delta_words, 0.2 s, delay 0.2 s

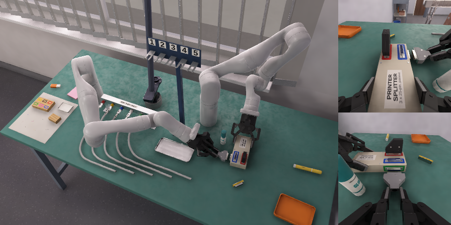R 123 1319 847, 79 53 -30, -35 0 -94, 19. L 273 1318 891, -27 57 -78, -94 0 33, 75. Camera 2147, -6 76 64, 100 7 0

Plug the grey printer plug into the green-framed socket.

R right 7 near 3 tipaway 0 close 19 L right 1 down 6 away 1 tipaway 1 close 10
